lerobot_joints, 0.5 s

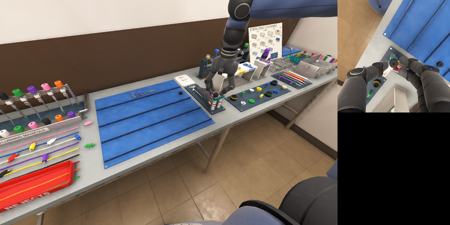R joints 137 57 -130 120 -80 20 103, 629 -404 133, 0 0 -100, 73 68 0, 25, tips 0 -25 177, 15 23 178, -15 23 178. Torso joints 603. Base. Head -14 44. Camera 134 -27 538, 69 -17 -70, -24 -97 0
{"j1.pos": 136.7, "j2.pos": 57.3, "j3.pos": -129.5, "j4.pos": 120.1, "j5.pos": -80.0, "j6.pos": 20.5, "j7.pos": 103.2, "grip.pos": 17, "thumb_x.pos": 0.0, "thumb_y.pos": -24.6, "thumb_z.pos": 176.6, "index_x.pos": 15.2, "index_y.pos": 23.5, "index_z.pos": 178.1, "middle_x.pos": -15.2, "middle_y.pos": 23.1, "middle_z.pos": 177.8, "t1.pos": 602.5, "forward.pos": 0.0, "left.pos": 0.0, "turn_left.pos": 0.0, "pan.pos": -14.1, "tilt.pos": 44.1}

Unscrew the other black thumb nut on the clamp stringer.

{"j1.pos": 135.1, "j2.pos": 57.9, "j3.pos": -127.8, "j4.pos": 120.2, "j5.pos": -80.9, "j6.pos": 19.7, "j7.pos": 156.1, "grip.pos": 17, "thumb_x.pos": 0.0, "thumb_y.pos": -24.3, "thumb_z.pos": 176.2, "index_x.pos": 15.2, "index_y.pos": 23.4, "index_z.pos": 178.2, "middle_x.pos": -15.2, "middle_y.pos": 22.8, "middle_z.pos": 177.9, "t1.pos": 602.0, "forward.pos": 0.0, "left.pos": 0.0, "turn_left.pos": 0.0, "pan.pos": -14.0, "tilt.pos": 44.2}
